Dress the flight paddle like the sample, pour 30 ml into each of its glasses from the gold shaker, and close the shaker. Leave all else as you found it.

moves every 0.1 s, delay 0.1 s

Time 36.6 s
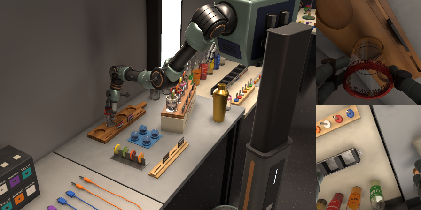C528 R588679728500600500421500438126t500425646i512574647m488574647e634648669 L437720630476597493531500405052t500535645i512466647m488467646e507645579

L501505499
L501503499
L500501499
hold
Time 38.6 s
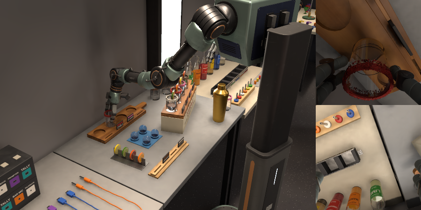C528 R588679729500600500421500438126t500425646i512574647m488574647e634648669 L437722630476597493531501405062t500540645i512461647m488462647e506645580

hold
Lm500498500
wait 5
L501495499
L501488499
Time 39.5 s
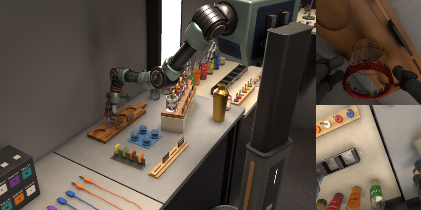C528 R588679729500600500421500438126t500425646i512574647m488574647e634648669 L437722630476597493531500405069t500544645i512457647m488458647e507645580

L501481499
L501476499
L501477499
L501481499
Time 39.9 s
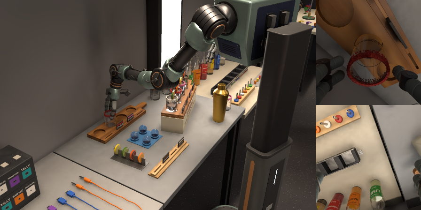C528 R588679728500600500421500438126t500425646i512574647m488574647e634648669 L437714630476597493530501405069t500544645i512457647m488458647e507646577

L501488499
L501494499
hold
hold
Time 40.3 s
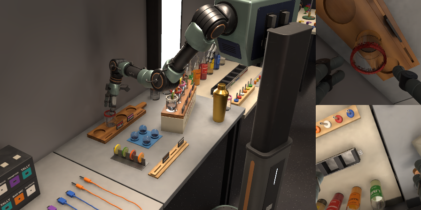C528 R588679729500600500421500438126t500425646i512574647m488574647e634648669 L437711630476597493530501405069t500544645i512457647m488458647e507646577

hold
hold
L500499499
hold
L500498500
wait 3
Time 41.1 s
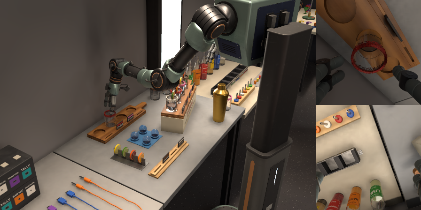C528 R588679729500600500421500438126t500425646i512574647m488574647e634648669 L437710630476597493531501405069t500544645i512457647m488458647e507646577

L509496492501499498500t500495500i500505500m500505500
L519492484501499497500
L530490475502499496500t500495500m500505500
L538492469502499495500t500499500i500501500m500501500
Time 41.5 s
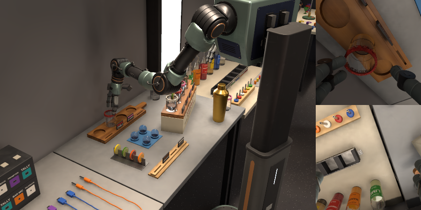C528 R588679729500600500421500438126t500425646i512574647m488574647e634648669 L444708625479598494532501405060t500539645i512462647m488462647e510650569

L542499465502499493500t500496499i500503499m500503499
L542506465502500493500t500497500i500503500m500503500
L542514466502500493500t500497500m500503500
L541518466502500494500t500499500m500501500
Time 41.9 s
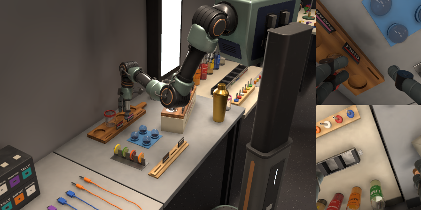C528 R588679728500600500421500438126t500425646i512574647m488574647e634648669 L462710611488599497532501405054t500536645i512464647m488465647e519655550

L541518466501500494500
L539516467501500494500
L537514470501500494500
L532511474501500495500
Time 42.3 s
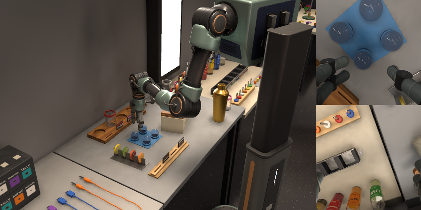C528 R588679728500600500421500438126t500425646i512574647m488574647e634648669 L479717597497600499532500405054t500536645i512465647m488465647e527655533

L524507481501500497500
L515504488501500498500
L507502494
hold
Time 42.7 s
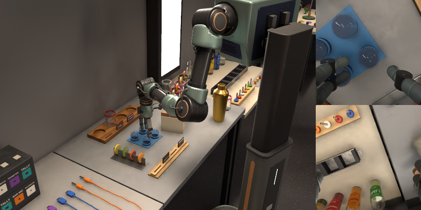C528 R588679728500600500421500438126t500425646i512574647m488574647e633648669 L486720592500600500532500405054t500536645i512465647m488465647e531654526

L501499499
hold
L501501499
L500510499500499500500
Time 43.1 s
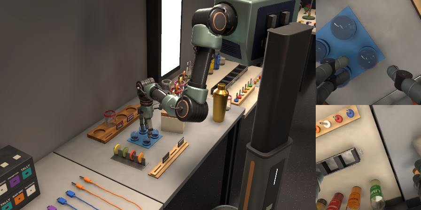C528 R588679729500600500421500438126t500425646i512574647m488574647e633648669 L486720592500600500532500405054t500536645i512465647m488465647e531654526

L499519499
L499523500
L500523500
L500517500
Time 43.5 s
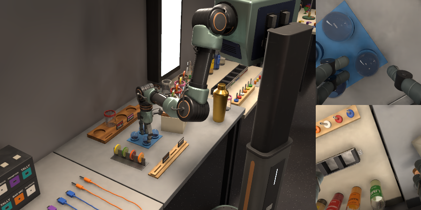C528 R588679728500600500421500438126t500425646i512574647m488574647e633648669 L485729592500600500533500406054t500536645i512465647m488465647e533655529

L501511499500500500500
hold
hold
hold
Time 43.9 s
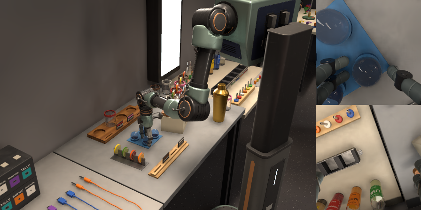C528 R588679728500600500421500438126t500425646i512574647m488574647e633648669 L486732592500600500533500406054t500536645i512465647m488465647e533655530

Lt500492501i500509500m500508500
Lt500489501i500512500m500512500
Lt500489500i500512500m500512500
Lt500496499i500504499m500503499
Lt500494498i500504499m500504499
